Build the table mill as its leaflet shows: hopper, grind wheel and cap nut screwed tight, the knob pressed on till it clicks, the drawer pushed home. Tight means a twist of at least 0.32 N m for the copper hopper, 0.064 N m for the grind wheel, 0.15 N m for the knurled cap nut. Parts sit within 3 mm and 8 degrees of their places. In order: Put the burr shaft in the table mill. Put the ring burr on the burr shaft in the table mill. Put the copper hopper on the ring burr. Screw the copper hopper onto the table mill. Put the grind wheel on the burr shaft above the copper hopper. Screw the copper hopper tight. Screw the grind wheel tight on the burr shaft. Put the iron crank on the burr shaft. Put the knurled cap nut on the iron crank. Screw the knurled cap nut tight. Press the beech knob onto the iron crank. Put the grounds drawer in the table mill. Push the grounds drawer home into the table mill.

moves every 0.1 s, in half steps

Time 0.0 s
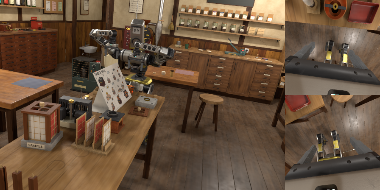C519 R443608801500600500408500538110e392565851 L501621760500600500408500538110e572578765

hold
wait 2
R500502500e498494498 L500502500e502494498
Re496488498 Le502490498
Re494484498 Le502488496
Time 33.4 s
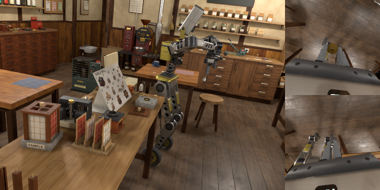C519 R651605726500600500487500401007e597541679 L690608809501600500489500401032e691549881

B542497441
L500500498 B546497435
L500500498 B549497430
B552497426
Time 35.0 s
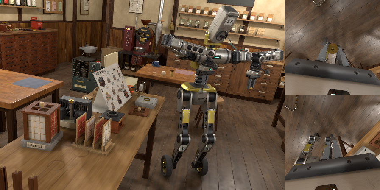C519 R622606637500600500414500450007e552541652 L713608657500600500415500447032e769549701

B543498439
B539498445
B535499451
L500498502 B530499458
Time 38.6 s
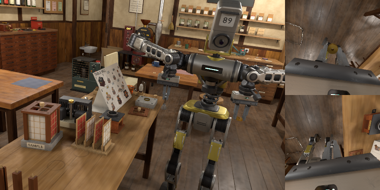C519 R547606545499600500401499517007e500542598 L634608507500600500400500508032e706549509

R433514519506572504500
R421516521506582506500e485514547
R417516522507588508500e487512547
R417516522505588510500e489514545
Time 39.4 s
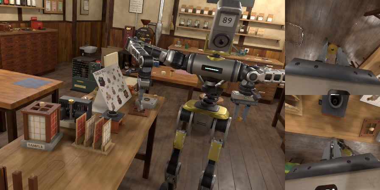C519 R512613555495599513493487599007e495549616 L633608507500600500400500508032e705549509

R417516522503588516500e496518524
R417516522503588518500e495524518
R419518522503586518500
R419516522501586518500
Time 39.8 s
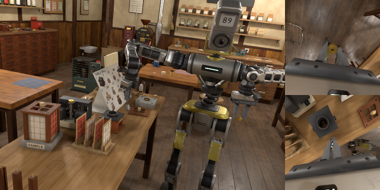C519 R494617559493598519556488582007e495553620 L633608507500600500400500508032e705549509

R419516522501586522500
R423516521501582522500
R437512518501568518500
R453508513499550514500
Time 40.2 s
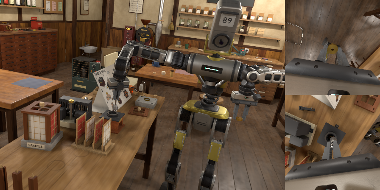C519 R479620563492597524592498540007e494555621 L633608507500600500400500508032e705549509

R474504506499526508500
hold
hold
hold
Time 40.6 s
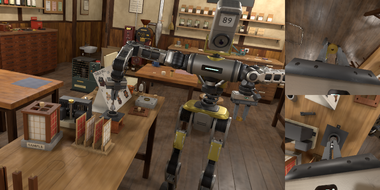C519 R477621564491597524594500533007e494555621 L633608507500600500400500508032e705549509

hold
R502522498
R502542498
R502544500
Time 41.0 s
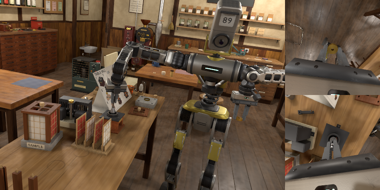C519 R477626564491597524594500533007e494556620 L633608507500600500400500508032e705549509

R500534500
R500528500
R500522500e498516494
R500514500
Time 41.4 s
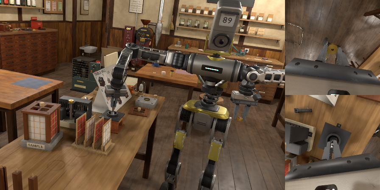C519 R477632564491597525594500533007e494559619 L633608507500600500400500508032e705549509

R500504500
hold
R500502500500500500500
R500504500500500500533
hold
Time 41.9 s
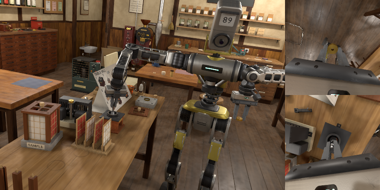C519 R477632564491597525594500533025e494559618 L634608507500600500400500508032e705549509

hold
hold
hold
hold
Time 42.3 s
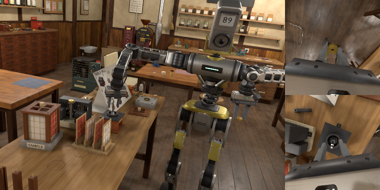C519 R477632564491597525594500533040e494559619 L634608507500600500400500508032e705549509

hold
R500480500
R500458500
R500436500
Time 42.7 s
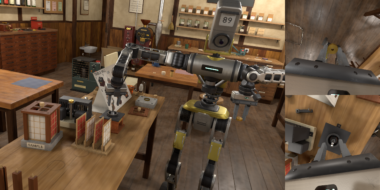C519 R477630564491597524594500533040e494558619 L633608507500600500400500508032e705549509

R500424500
R500420500
R500424500
R500440500
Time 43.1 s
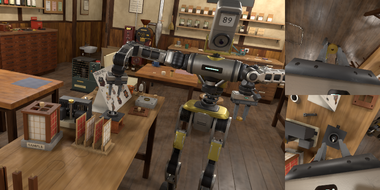C519 R477612564491597524594500533040e494555621 L634608507500600500400500508032e705549509

R500460500
R500480500
hold
hold
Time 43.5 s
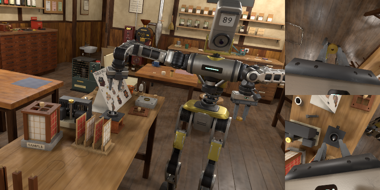C519 R477606564491597524594500533040e494554621 L633608507500600500400500508032e705549509

hold
B502500500
B508500500
B517500499
B528500498
